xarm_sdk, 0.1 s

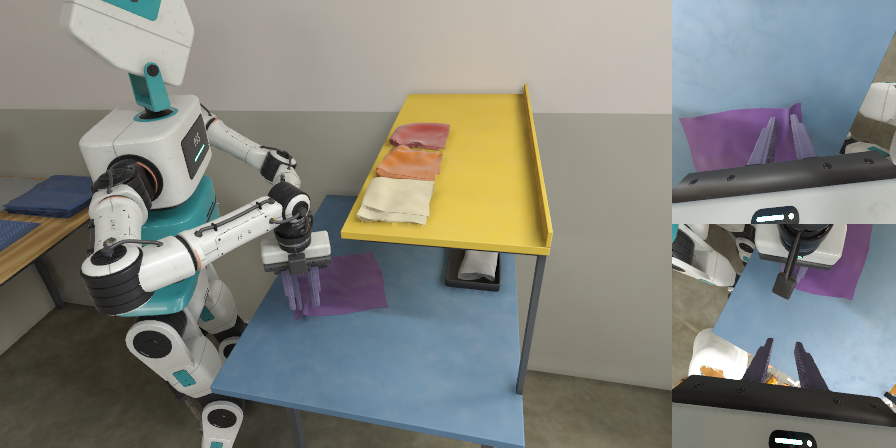R 389 -314 183, -2 14 -99, 99 10 0, 40. L 370 -142 30, 0 0 -100, -99 -10 0, 26. Base. Camera 497 -1097 841, -3 85 -52, 100 -2 -9
right.set_servo_cartesian([389.1, -314.4, 182.5, -179.9, -7.9, 96.0])
right.set_gripper_position(264)
left.set_servo_cartesian([370.2, -142.2, 29.8, -179.9, -0.1, -84.1])
left.set_gripper_position(170)
base.move(0.0, 0.0, 0.0)

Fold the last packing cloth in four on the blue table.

right.set_servo_cartesian([390.0, -314.6, 182.1, -179.9, -7.9, 95.8])
left.set_servo_cartesian([370.6, -141.3, 40.8, -180.0, 0.0, -84.0])
base.move(0.0, -0.1, 0.0)
